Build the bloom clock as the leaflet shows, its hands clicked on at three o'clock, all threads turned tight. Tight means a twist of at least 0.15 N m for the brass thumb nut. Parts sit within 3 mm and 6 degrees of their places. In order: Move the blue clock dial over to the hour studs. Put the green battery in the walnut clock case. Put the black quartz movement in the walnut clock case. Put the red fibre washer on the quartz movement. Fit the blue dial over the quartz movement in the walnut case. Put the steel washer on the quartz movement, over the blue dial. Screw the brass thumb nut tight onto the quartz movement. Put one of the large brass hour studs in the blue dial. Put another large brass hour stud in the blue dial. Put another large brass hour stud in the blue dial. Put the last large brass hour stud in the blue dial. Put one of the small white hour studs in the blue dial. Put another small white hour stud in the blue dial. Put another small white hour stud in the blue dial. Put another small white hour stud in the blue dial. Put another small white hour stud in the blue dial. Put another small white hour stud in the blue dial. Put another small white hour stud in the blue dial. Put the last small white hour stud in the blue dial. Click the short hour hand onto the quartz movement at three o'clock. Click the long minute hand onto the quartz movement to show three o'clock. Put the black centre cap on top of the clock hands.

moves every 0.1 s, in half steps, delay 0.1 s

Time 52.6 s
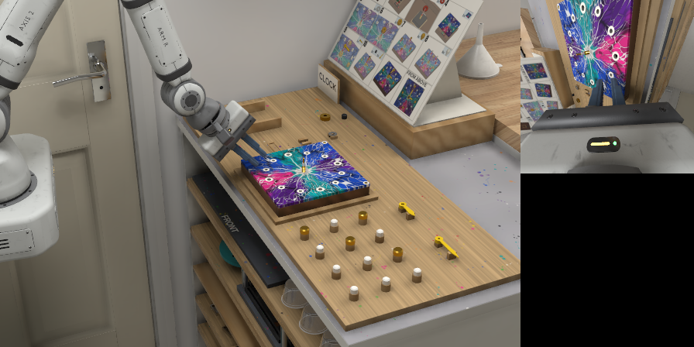C531 R495725638559577524432564464014e422595613

R526510594482502542500
R526516592482504544500
R522522592484506544500
R522526586486508541500
R519526579487508537500
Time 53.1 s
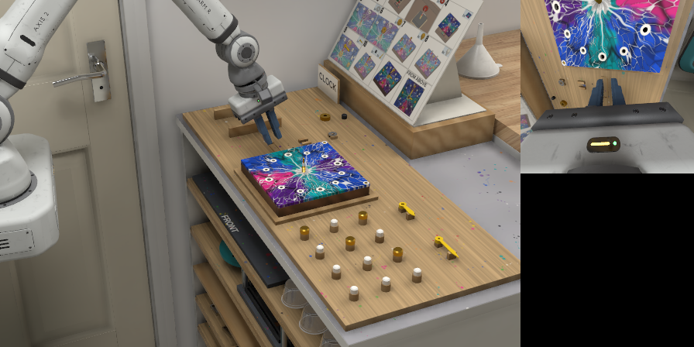C531 R502727662527596509414528459014e428604628

R516526567489506533500
R513522555492504527500
R509514531497502516500
hold
hold
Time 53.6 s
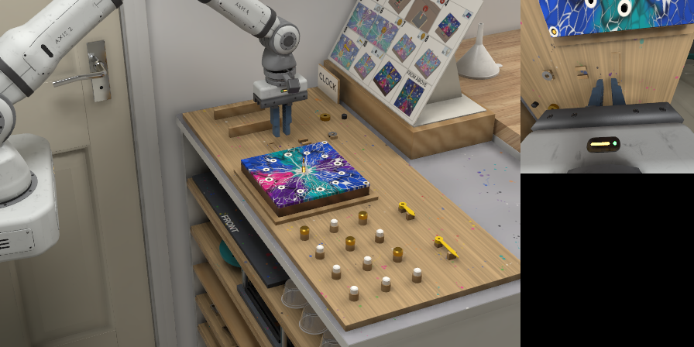C531 R506734678501600500408501462014e439621640

hold
R500500500
hold
hold
B502500500
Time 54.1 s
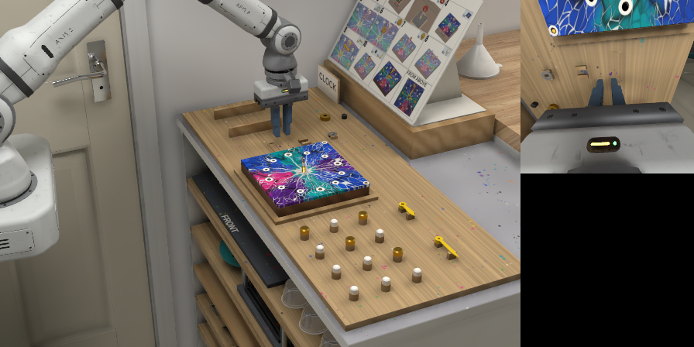C531 R506733678501600500408501462014e439621640

B509500500
B519500500
B529500499
B536500499
B539500499
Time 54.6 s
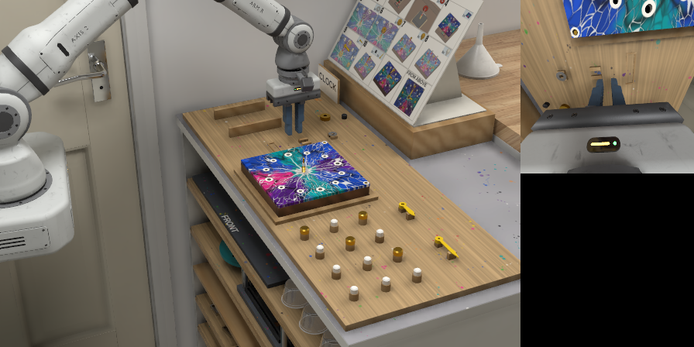C531 R515733680501600500408501462014e446621642

B540500499
B538500498
B532500498
B524500498
B514500498
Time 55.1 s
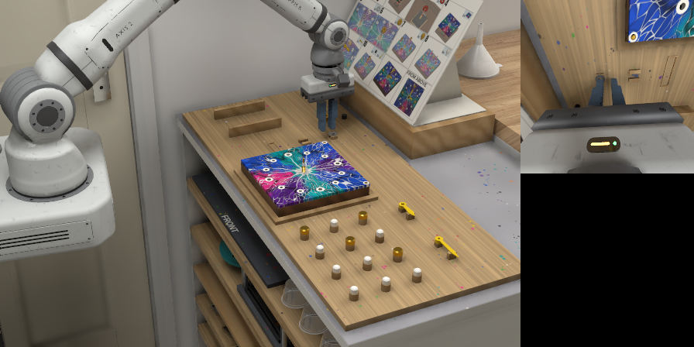C531 R533734685501600500408501462014e464621646

hold
hold
hold
hold
hold
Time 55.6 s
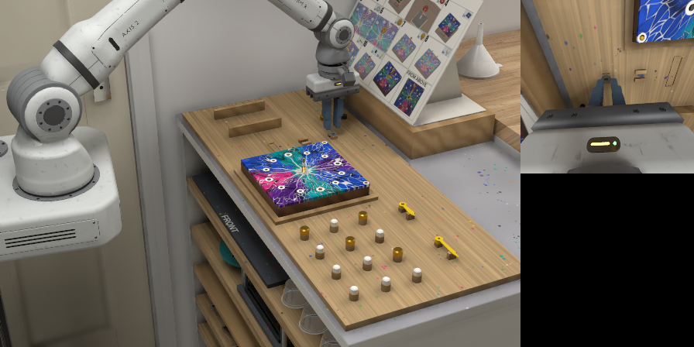C531 R535733685501600500408501462014e468621647

hold
R500500500500500500518 B500500500
R500500500
hold
hold
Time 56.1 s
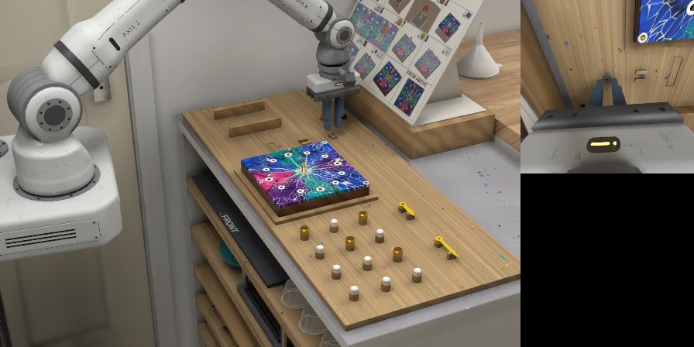C531 R535734685501600500408501462020e468622647

hold
hold
R500500500
R500510500
R502520500
R502524500
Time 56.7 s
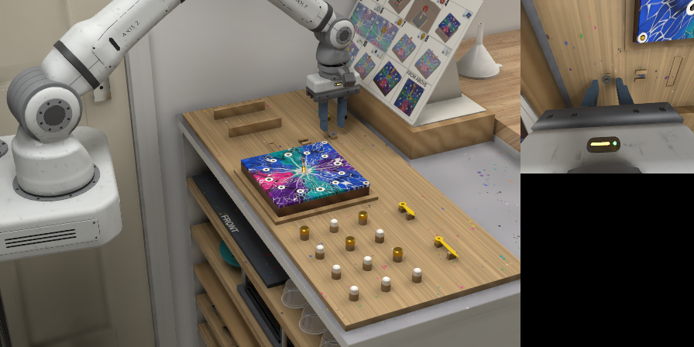C531 R535734685501600500408501462032e468622647

R502518500
R500510500
hold
hold
hold
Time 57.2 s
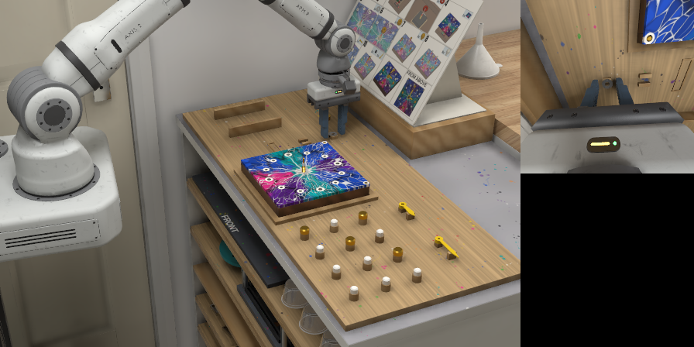C531 R535738685501600500408501462032e469624648

R500498500500500500468
hold
hold
hold
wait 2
R498488500
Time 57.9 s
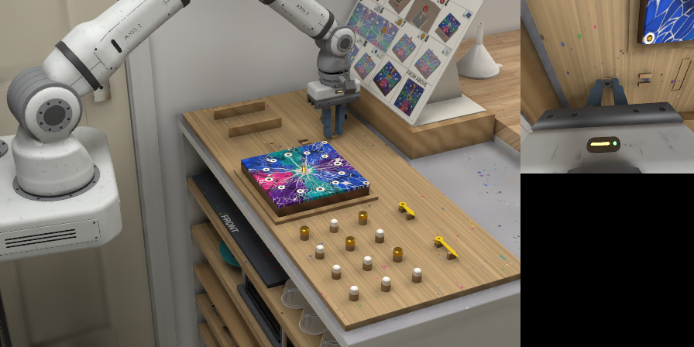C531 R535738685501600500408501462019e469624648

R498468500
R495446490
R489432471
R479438442
R468458410
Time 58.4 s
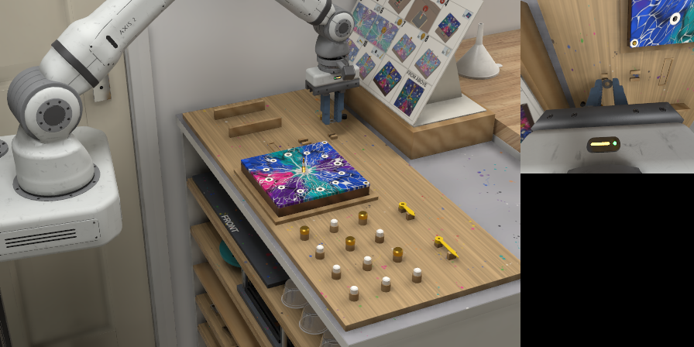C531 R534727681501600501408501461019e466618645

R463478393
R460488387
R458490385498500502500
R458490385
R461492393
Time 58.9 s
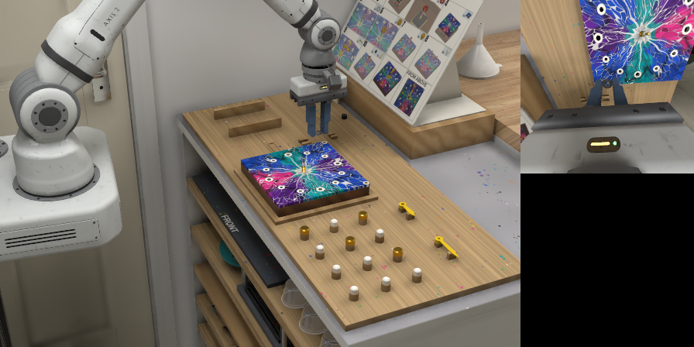C531 R524722654501600500408501462019e458603630

R464494405
R471500424
R481508445
R489512469
R495508488
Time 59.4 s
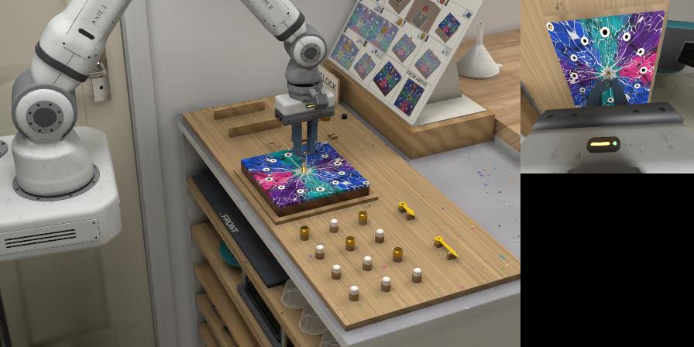C531 R516722633500600500408500462019e453596619

hold
R500500500
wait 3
R500500500
R502502500
R502506502
R502508500
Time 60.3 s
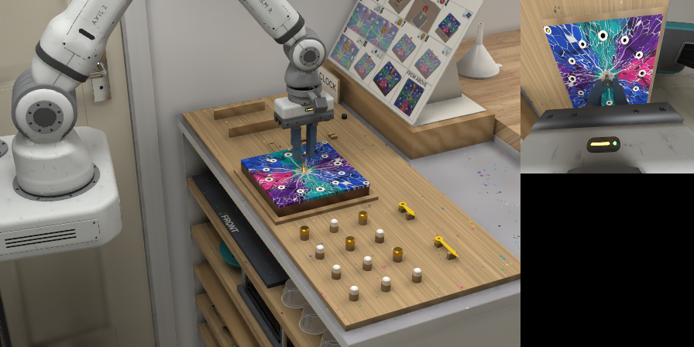C531 R516723633500600500408500462019e454597619

R500510500
R500510500
R500510500
R500510500
R500510500
